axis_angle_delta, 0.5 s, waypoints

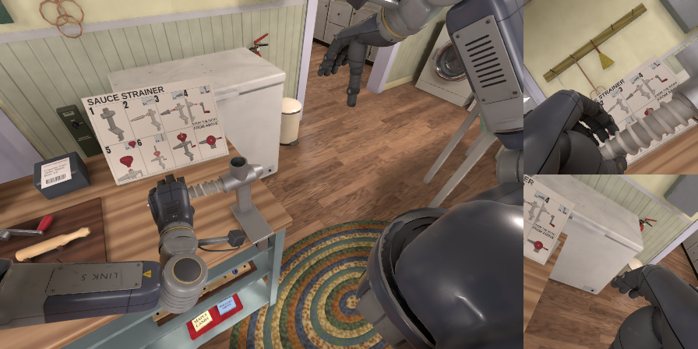R 423 -406 380, 12 7 -99, 97 -23 10, 96, tips 15 -12 123, 21 106 124, 4 106 125, -13 107 122, -28 104 102. L 503 -58 158, 73 -15 -67, -66 10 -74, 25, tips 15 -27 124, 21 -68 125, 4 -67 125, -13 -64 121, -28 -65 109. Base. Camera 95 -34 595, 61 -36 -71, -51 -86 0

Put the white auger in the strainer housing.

right position: -0.1 0.0 0.0; rotation: 0.91 0.40 0.08 0.1
left position: -1.6 -3.4 0.0; rotation: -0.05 0.03 1.00 7.6; gripper: 1.1; thumb: 0.6 -4.1 -1.9; index: -0.1 2.4 -0.9; middle: 0.0 1.0 -0.4; ring: 0.1 0.6 -0.2; little: 0.0 0.0 0.0
base: 0.0 0.0 0.0
